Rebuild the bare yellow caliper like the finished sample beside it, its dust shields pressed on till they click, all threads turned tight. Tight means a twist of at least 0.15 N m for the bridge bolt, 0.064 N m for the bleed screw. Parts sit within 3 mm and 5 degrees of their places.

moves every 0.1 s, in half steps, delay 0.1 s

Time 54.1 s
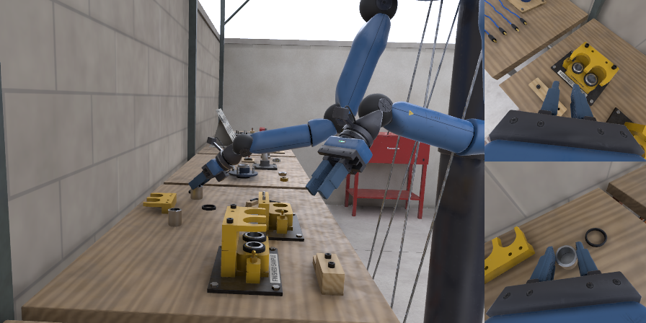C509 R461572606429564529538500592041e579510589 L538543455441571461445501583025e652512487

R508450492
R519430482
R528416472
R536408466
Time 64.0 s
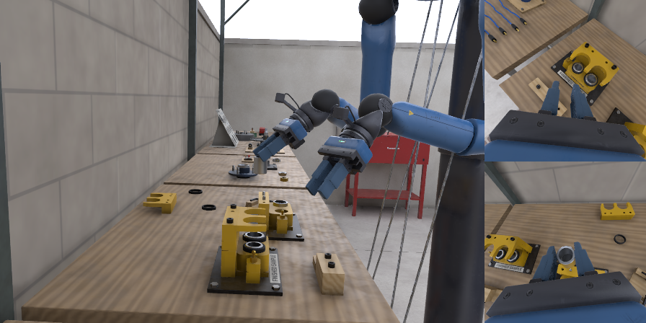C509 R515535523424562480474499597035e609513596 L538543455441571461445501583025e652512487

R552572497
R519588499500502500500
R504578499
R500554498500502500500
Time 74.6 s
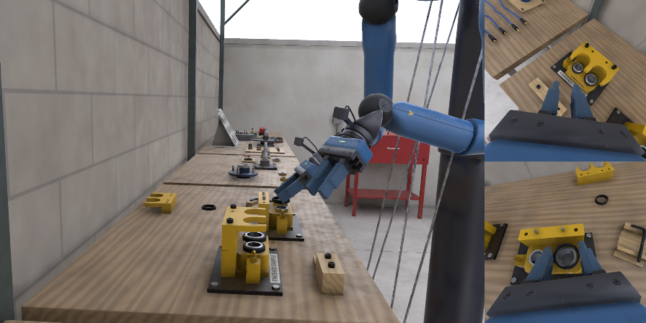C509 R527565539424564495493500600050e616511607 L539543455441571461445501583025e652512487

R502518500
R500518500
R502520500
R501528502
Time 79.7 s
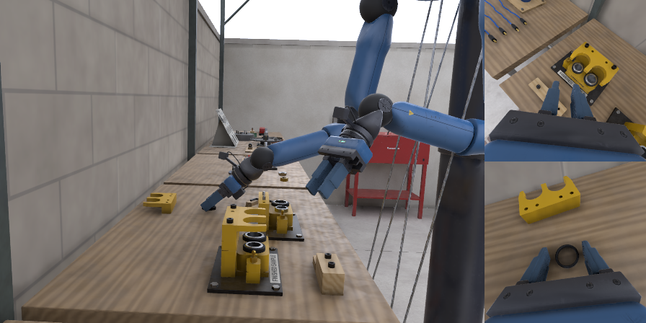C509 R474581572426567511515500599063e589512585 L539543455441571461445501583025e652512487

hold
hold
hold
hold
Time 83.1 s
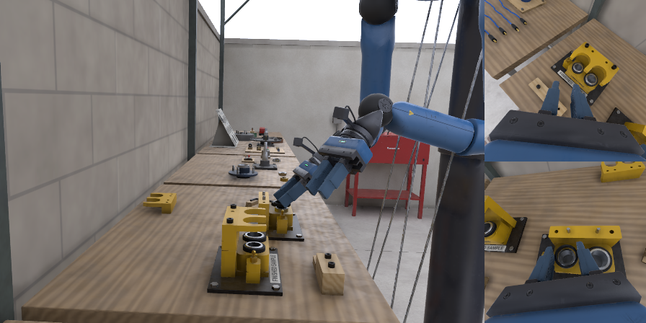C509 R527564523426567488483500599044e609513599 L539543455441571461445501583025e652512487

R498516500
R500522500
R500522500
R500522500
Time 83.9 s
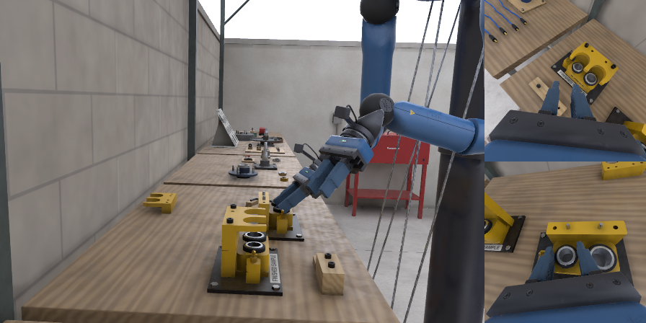C509 R526568523425565488484500599044e609513597 L539542456441570460445501583025e652512487

hold
R500522502
R500514502501500494510
R500508502501500494506
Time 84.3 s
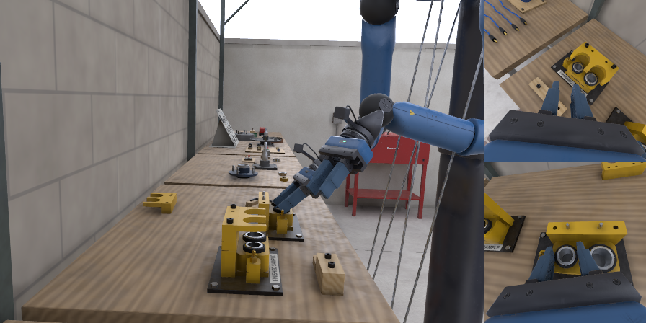C509 R526568523425565488484500599044e609513598 L539542455441571460445501583025e652512487

R500502500
R500500500
hold
R500500502500500500500
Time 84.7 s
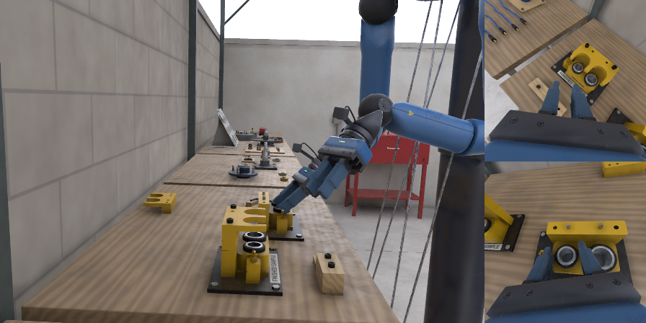C509 R526568523427567488483500599050e609513598 L539543455441571461445501583025e652512487

hold
hold
R500500500
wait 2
R504486501
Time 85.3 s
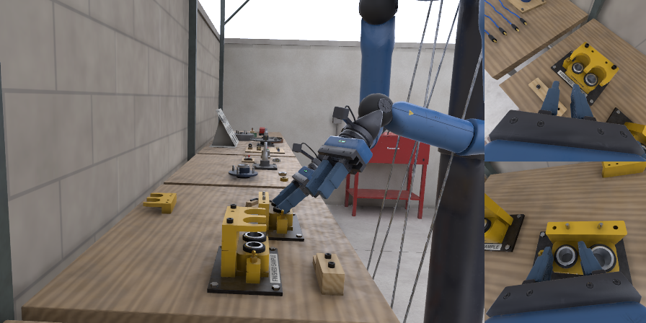C509 R526568523427567488483500599050e609513598 L538543455441571461445501583025e652512487

R507470504498502500540
R501456521488514497540
R492446539474528496540
R481444557460544494540
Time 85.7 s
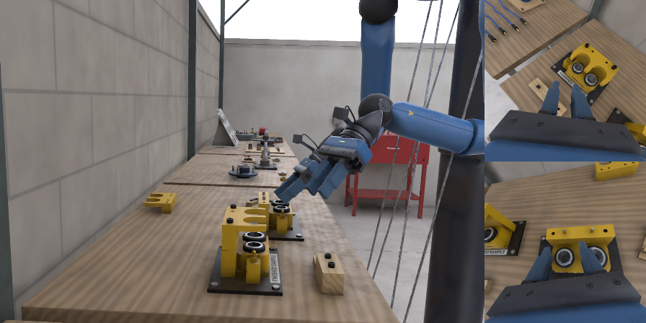C509 R527560526427567489491507599060e610513600 L538543455441571461445501583025e652512487

R472452571451556492527
R465470580446564492500
R465486582448566495500
R464498584450566495500
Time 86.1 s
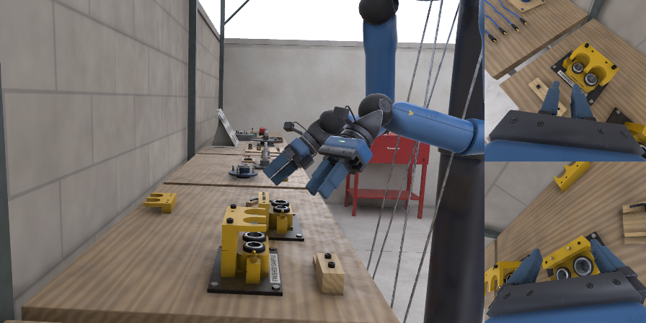C509 R520552542428569495534542584094e617511603 L539543455441571461445501583025e652512487

R464506584451566498500
R466510584451566500500
R467512582450566502500
R466514584450566504500
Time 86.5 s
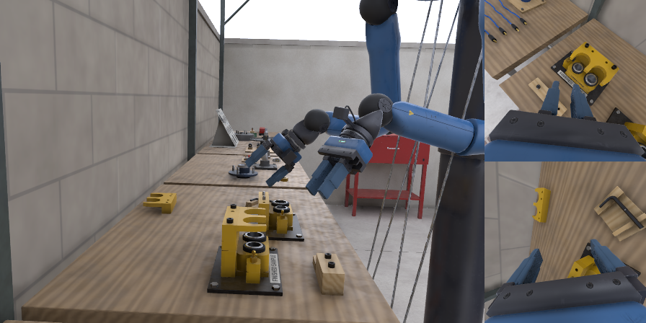C509 R512553561429570504566565536094e622511601 L539543455441571461445501583025e652512487

R464514584451564506500
R464512584450564508500
R464512584450566510500
R464512586450566510500
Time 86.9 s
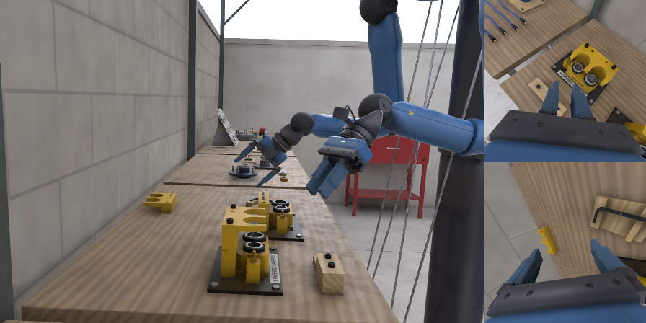C509 R504556579430570512566571474094e623511595 L539543455441571461445501583025e652512487

R466514586449564512500
R464512586449564514500
R464512586449562514500
R464512584451560514500
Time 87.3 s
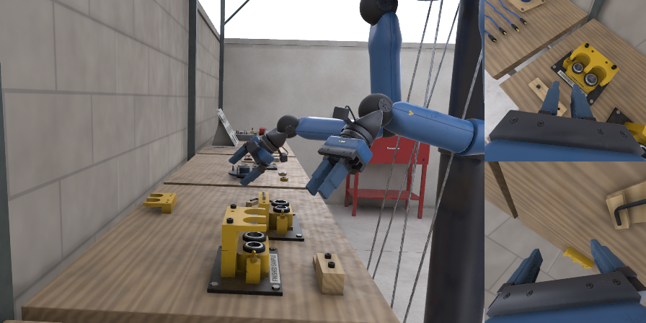C509 R496559598431570518534554423094e618513589 L539543455441571461445501583025e652512487

R468512578455556515500
R474508561464544511500
R483506541475530508500
R491502520488514505500
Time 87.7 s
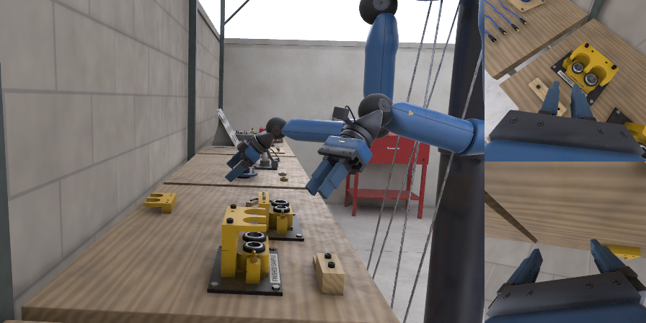C509 R489561614432570522496527404094e609513588 L538543455441571461445501583025e652512487

R499500506498504501500
hold
hold
hold
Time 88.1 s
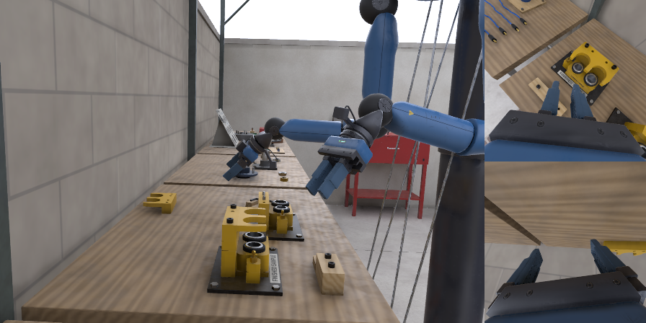C509 R489562615432570523492524403094e607514588 L539543455441571461445501583025e652512487

hold
B502500504
B509499515
B518499531
B525499545
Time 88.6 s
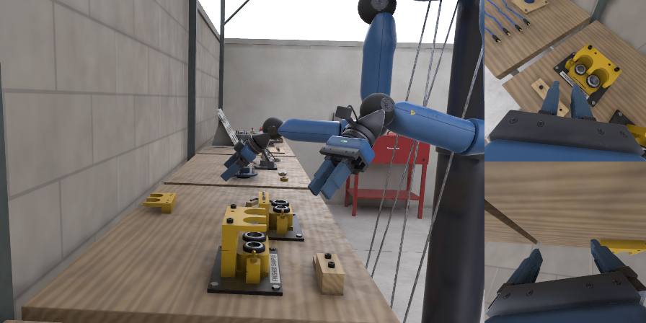C509 R485561610431569520495524403094e605514587 L540542452442570459442501582025e651512487

B531499555
B534498559
B534498559
B529499553
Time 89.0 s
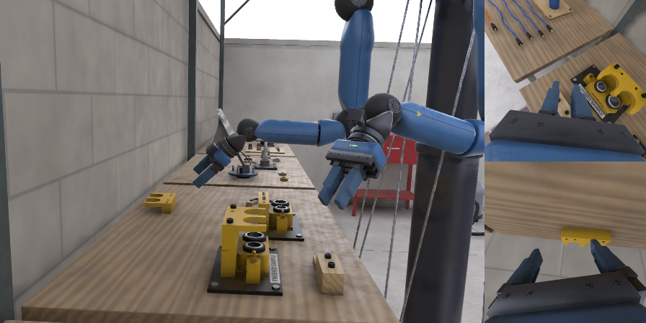C509 R461562579429570509512524404094e586514578 L542543432450571450429501571025e648512487

B523499543
B515499529
B507500514
hold
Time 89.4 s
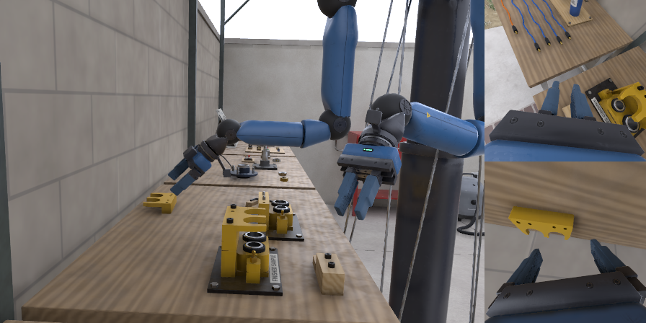C509 R449562556428570501523524406094e571514568 L546543419457571444421501562025e644512486

hold
hold
hold
hold
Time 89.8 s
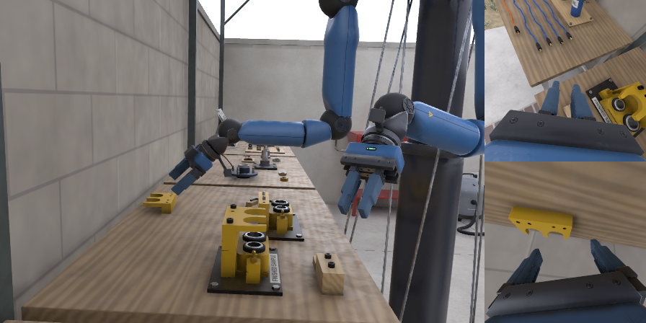C509 R450561556428570500523524406094e571514567 L548542420456571444421501562025e645512486

hold
hold
hold
hold
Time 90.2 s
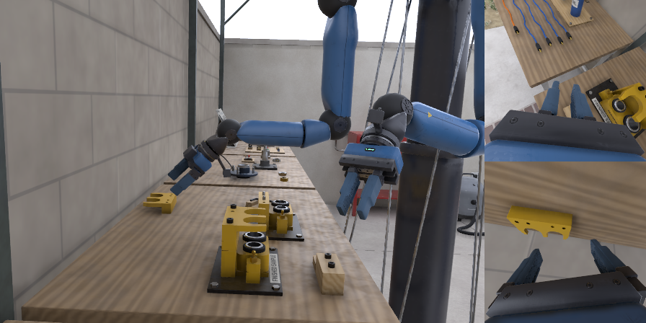C509 R450562556428570500523524406094e571514567 L547543419457571444421501562025e644512486

R498500506493516493500
R495504511483532486500
R492506516476548482500
R490506520473560478500
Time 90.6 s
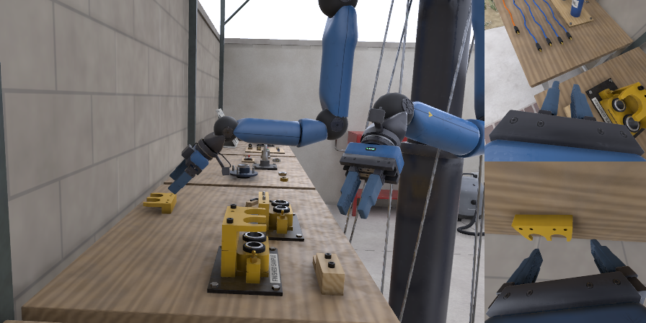C509 R449562558434575505508515401094e568514567 L547543420457571444421501562025e645512486

R492504521475566479500
R493504522477570480500
R493506522480572483500
R493504522484574485500
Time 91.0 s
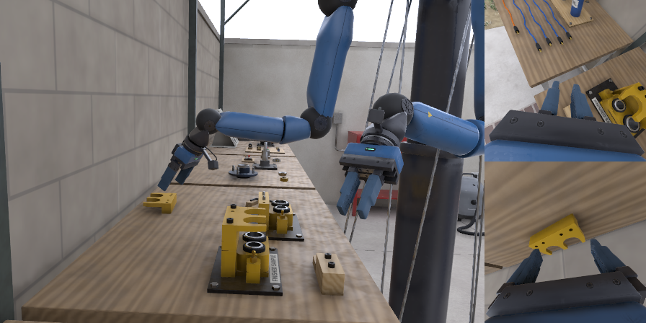C509 R447563562453586520459499409094e556513565 L547543420457571444421501562025e644512486

R493502522489574488500
R492502523492576490500
R493502522494576494500
R493502522500576496500
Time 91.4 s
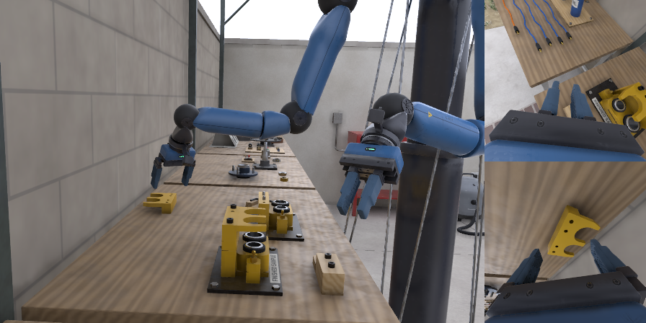C509 R445564567476591534416498446094e540509562 L547543420457571444421501562025e645512486

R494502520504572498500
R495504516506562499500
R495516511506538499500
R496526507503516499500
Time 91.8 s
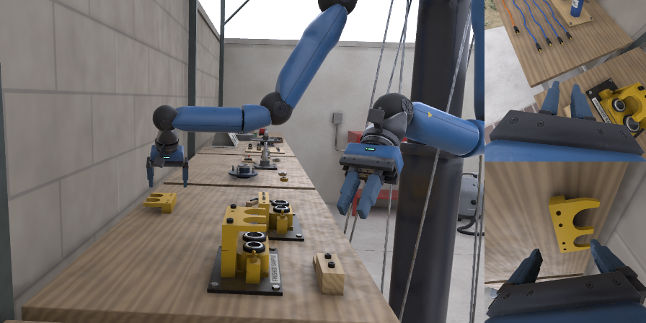C509 R444566571497590543400500493094e525503560 L547543420457571444421501562025e645512486

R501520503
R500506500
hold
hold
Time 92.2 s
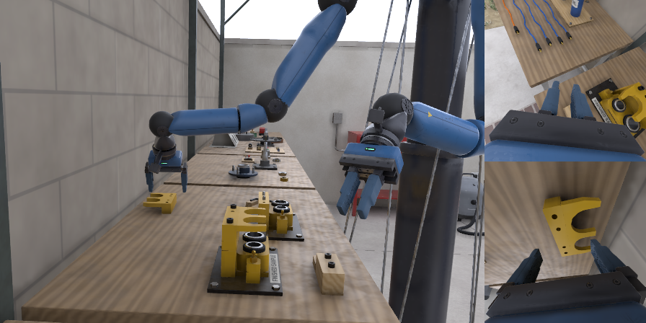C509 R444569572499590544400501497094e522501559 L547543420457571444421501562025e644512486

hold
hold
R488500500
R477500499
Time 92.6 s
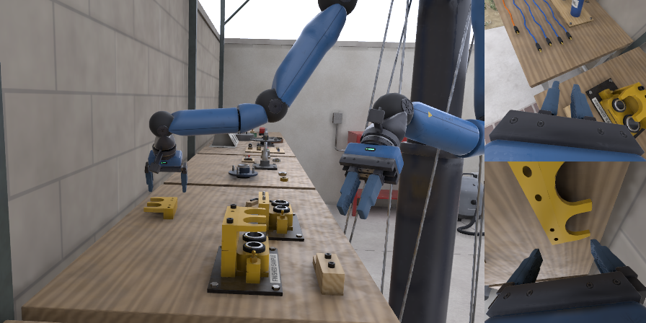C509 R444569572499590544400501497094e522501559 L547543420457571444421501562025e645512486

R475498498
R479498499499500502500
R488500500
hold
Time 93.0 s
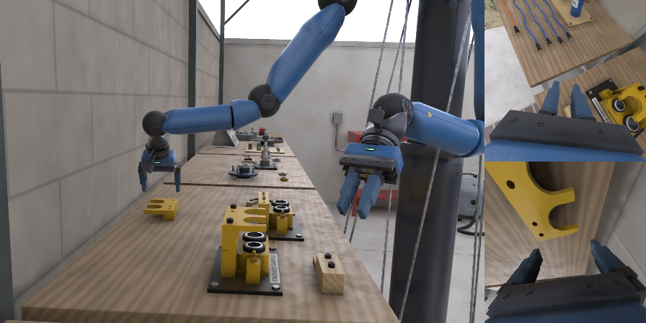C509 R438569572498590543400500497094e517498559 L547543420457571444421501562025e644512486

hold
hold
R505492477500498500500
R510488454
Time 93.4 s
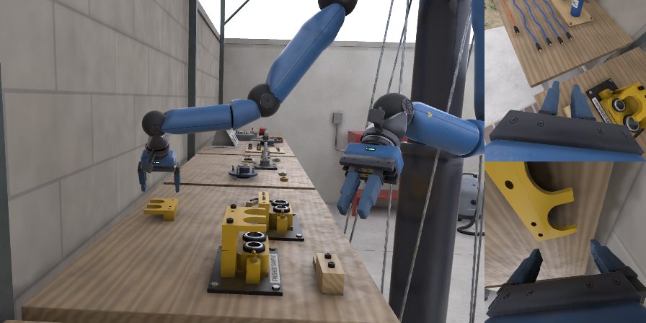C509 R439569571498590543400500497094e516498559 L547543420457571444421501562025e644512486

R515492439501496498500
R516498430
R513506439500496500500
R508510458
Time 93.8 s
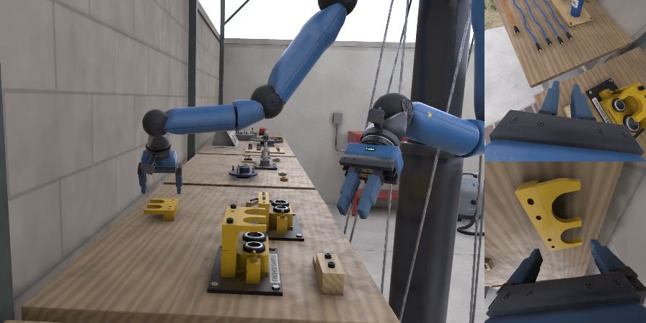C509 R442568557498590544400500494094e518498554 L547543420457571444421501562025e644512486

R506508480
R502502494500500500500
hold
hold
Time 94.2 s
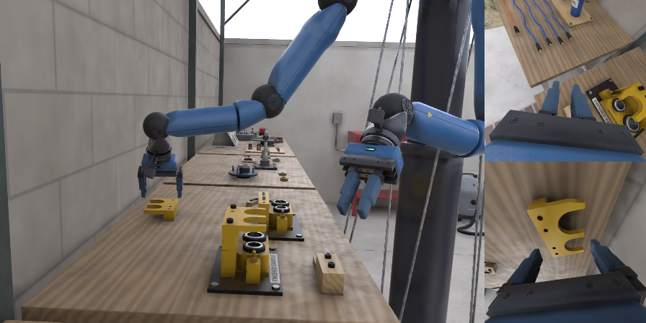C509 R443569553497590544400500493094e519498551 L547543420457571444421501562025e644512486

hold
R500516500
R501532503
R501536503
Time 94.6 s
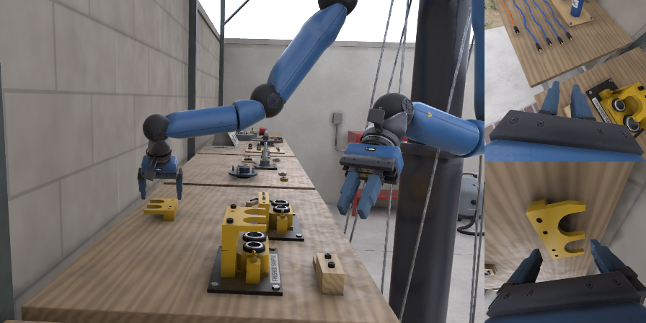C509 R443572553497590544400500493094e518498551 L547543420457571444421501562025e644512486

R500536500
R498532499
R500526500
R500512500
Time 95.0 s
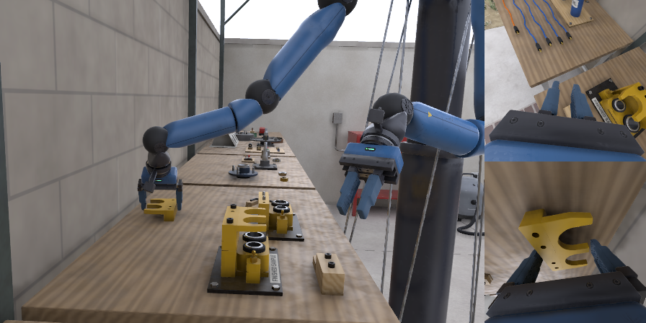C509 R443579553497590544400500493094e514495550 L547543420457571444421501562025e644512486

hold
hold
R502500501500500500472
hold
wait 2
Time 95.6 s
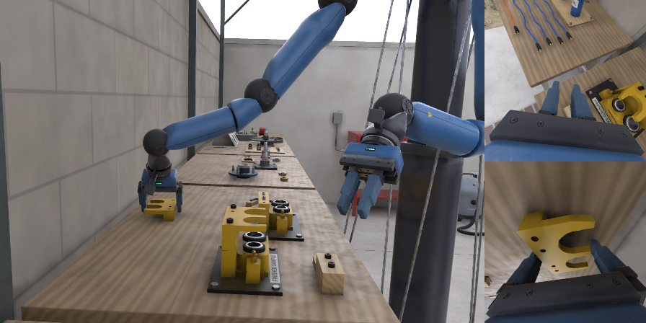C509 R443580553497590544400500493094e514494550 L547543420457571444421501562025e644512486

hold
hold
hold
hold
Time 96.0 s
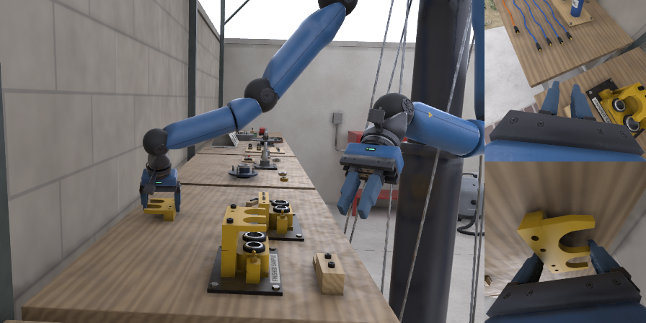C509 R443580553497590544400501493084e513494550 L547543420457571444421501562025e644512486

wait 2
R500492500
R501480498499498502500
R512464489499484502500
R528456478500466500500
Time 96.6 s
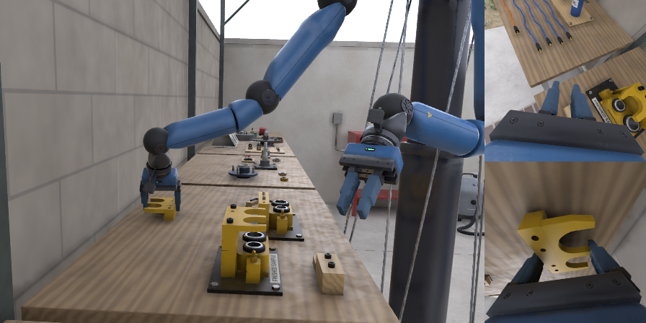C509 R443579553497590543400500492084e516496550 L547543420457571444421501562025e644512486

R542456468502446501500
R548458462502432501500
R549464460502424501500
R546468458500422500500
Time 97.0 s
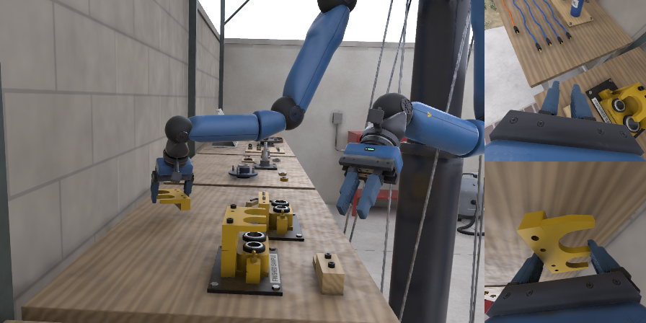C509 R451570547480590539411499455084e536507554 L547543420457571444421501562025e644512486

R544468457500424500500
R547468456502424501500
R548470455502422501500
R550470456500422500500
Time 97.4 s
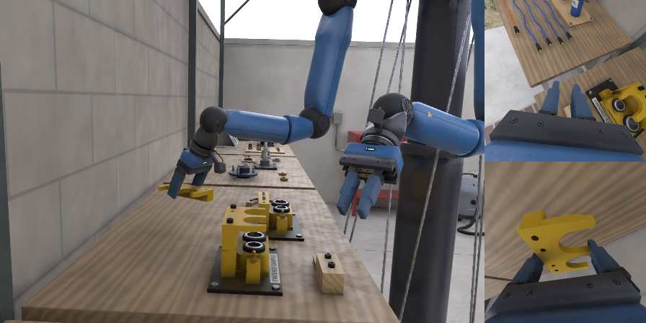C509 R462563537461590521451499413084e556513561 L547543420457571444421501562025e644512486

R552470455500424500500
R552474455502424501500
R552476455502422501500
R554478456501422498500
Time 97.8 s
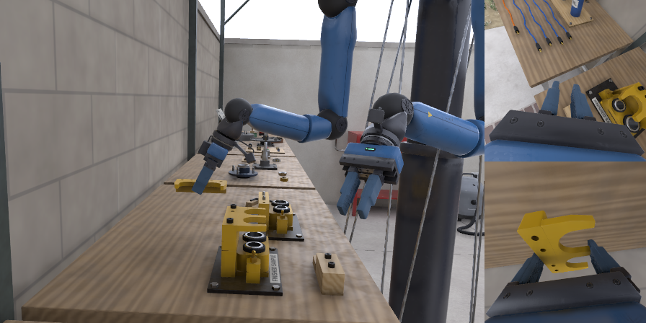C509 R473558527455589496509500400084e569514568 L547543420457571444421501562025e644512486

R554478456501424498500
R557478456500424500500
R558480457500422500500
R557482458500422500500
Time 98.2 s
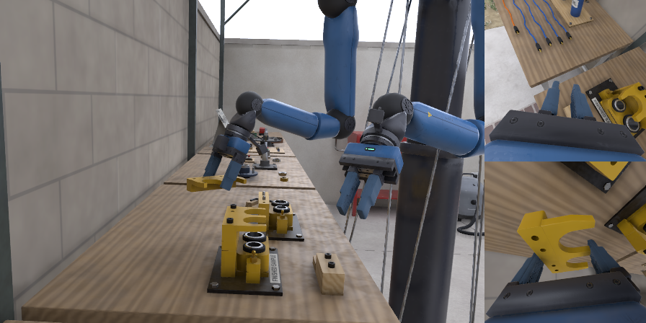C509 R486553518466590472563500422084e576513571 L547543420457571444421501562025e644512486

R558482461500424500500
R558482461500424500500
R556482464502426501500
R551484468502432501500
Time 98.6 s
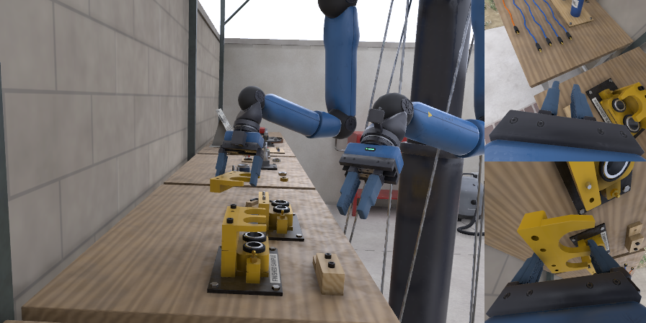C509 R499550509487590457596500471084e575513571 L547543420457571444421501562025e644512486

R538486477500448500500
R526490486500466500500
R512494493500482500500
R504496498
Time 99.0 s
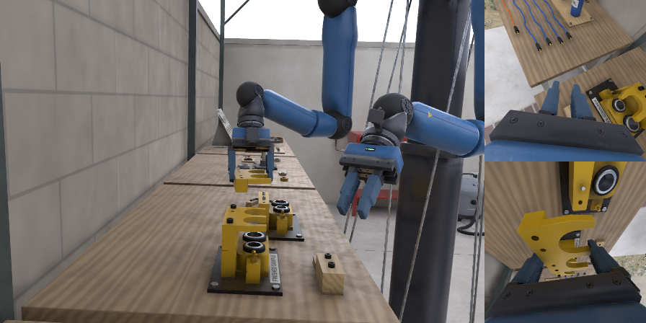C509 R508547504504590456599501511084e572513570 L547543419457571444421501562025e644512486

hold
hold
B498500496
B491501483
B481502466
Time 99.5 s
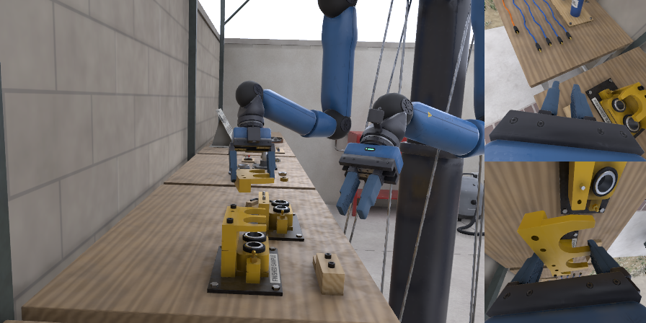C509 R508547504505590456599501513084e572513570 L547543420456571444422501562025e645512486

B472504451
B466505441
B464505437
B466504440
